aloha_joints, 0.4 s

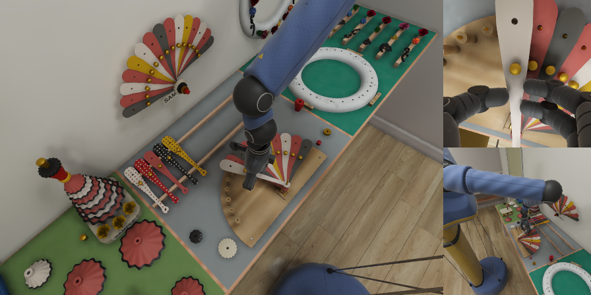R joints 80 29 -122 111 -58 -21 -120, 572 -117 833, 0 0 -100, 31 -95 1, 15, tips 0 -22 159, 15 17 161, -15 15 160. Torso joints 915. Base. Camera 377 166 1590, 40 -32 -86, -72 -69 -8
[1.400, 0.508, -2.127, 1.930, -1.014, -0.364, -2.097, 0.10, 0.000, -0.022, 0.159, 0.015, 0.017, 0.161, -0.015, 0.015, 0.160, 0.915, 0.000, 0.000, 0.000]

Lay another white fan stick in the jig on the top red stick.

[1.388, 0.506, -2.130, 1.917, -1.003, -0.372, -2.108, 0.00, 0.000, -0.019, 0.158, 0.015, 0.013, 0.159, -0.015, 0.014, 0.159, 0.915, 0.000, 0.000, 0.000]
